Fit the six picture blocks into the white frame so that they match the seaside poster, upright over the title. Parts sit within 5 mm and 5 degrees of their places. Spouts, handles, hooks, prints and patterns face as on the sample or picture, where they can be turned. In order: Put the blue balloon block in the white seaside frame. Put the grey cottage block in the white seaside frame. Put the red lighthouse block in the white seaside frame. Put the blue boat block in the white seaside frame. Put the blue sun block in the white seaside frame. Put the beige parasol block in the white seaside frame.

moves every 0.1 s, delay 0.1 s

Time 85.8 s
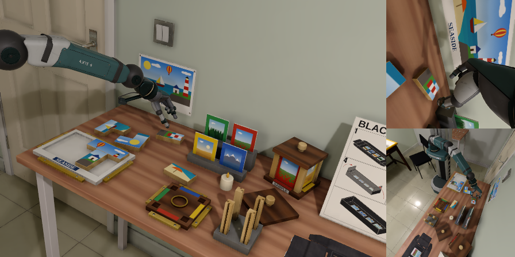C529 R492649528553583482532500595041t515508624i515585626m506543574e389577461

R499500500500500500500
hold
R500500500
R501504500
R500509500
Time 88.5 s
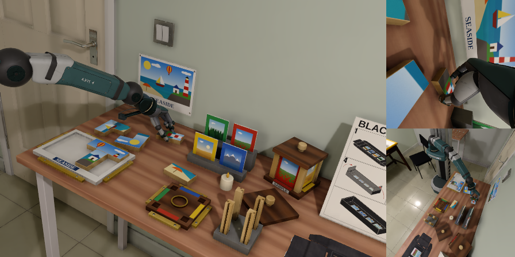C529 R492664529552583482532500595028t515516624i515576626m506543574e390588462

Rt501510499i501490498m500500497
Rt501515498i501487498
R500496499i501488498m500500497
R500490499t501514498i502487498m500500497
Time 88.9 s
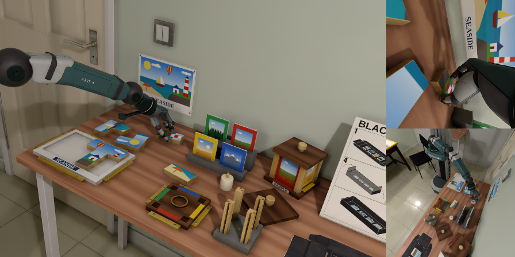C529 R492664529552583482532500595027t515517624i515574625m506544572e390588462

R495479498m500500497
R485469494m500500497
R474464490m500500497
R465464485500499500500
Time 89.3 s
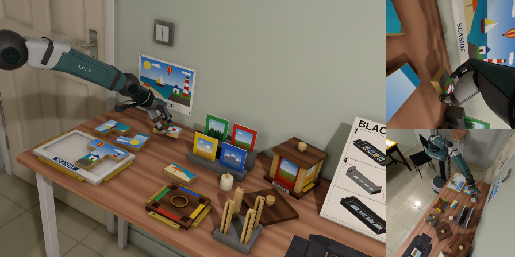C529 R488655527553583483532500595027t515517624i516574625m506544568e389577461

R459467482m500500497
R457470481500499501500
R456472481500499501500m500500497
R455474481499498501500
